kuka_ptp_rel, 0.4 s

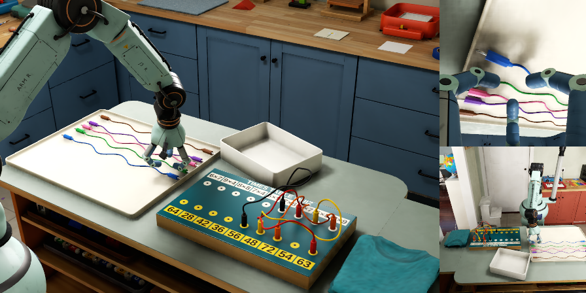R joints 13 34 102 29 33 -127, 505 -61 835, 14 21 -97, -2 98 21, 38, tips 0 -27 133, 23 14 133, -23 13 133. Torso joints 248. Base. Camera -552 -984 1669, 71 50 -49, 57 -82 -2

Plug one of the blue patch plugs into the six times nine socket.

PTP_REL {A1 -0.28, A2 1.86, A3 -0.09, A4 1.37, A5 -1.77, A6 -0.89}
GRIP(37.8)
